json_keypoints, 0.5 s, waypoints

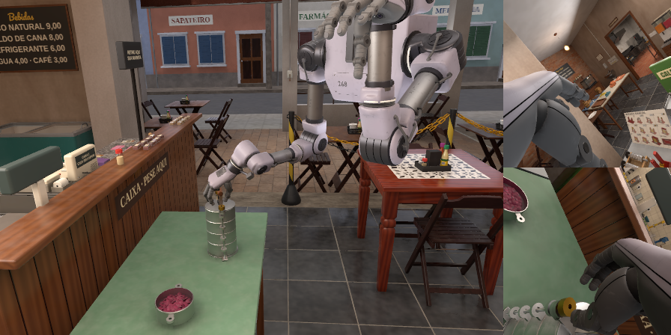R 374 -397 1050, -11 -29 -95, 94 -35 0, 36, tips 15 21 125, 23 72 125, 5 73 125, -11 41 66, -27 37 59. L 566 291 1588, 57 5 -82, -82 -2 -57, 96, tips 15 12 123, 26 -105 124, 5 -106 125, -16 -106 122, -40 -102 103. Base. Camera 1082 676 1601, -60 -74 -31, -77 64 -3
{"right": {"points": [386.9, -361.5, 1164.4, 347.6, -386.8, 1050.4, 400.3, -406.5, 1050.4], "thumb": [14.6, 21.2, 124.6], "index": [22.8, 72.4, 125.3], "middle": [5.0, 72.5, 125.5], "ring": [-11.3, 40.5, 66.0], "little": [-27.0, 37.4, 59.4]}, "left": {"points": [497.9, 285.5, 1687.0, 518.0, 290.1, 1555.3, 613.5, 291.9, 1621.1], "thumb": [15.0, 12.0, 123.1], "index": [25.9, -105.4, 124.4], "middle": [5.0, -106.2, 125.3], "ring": [-16.1, -106.4, 121.7], "little": [-39.7, -102.0, 103.2]}, "base": [0.0, 0.0, 0.000]}

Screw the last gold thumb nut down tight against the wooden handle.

{"right": {"points": [357.3, -359.6, 1162.9, 337.9, -402.2, 1048.9, 392.6, -390.0, 1048.8], "thumb": [14.7, 21.0, 124.6], "index": [22.5, 72.4, 125.3], "ring": [-11.4, 40.5, 66.1], "little": [-27.0, 37.4, 59.5]}, "left": {"points": [497.8, 285.2, 1687.2, 517.8, 289.9, 1555.5, 613.4, 291.7, 1621.2]}}
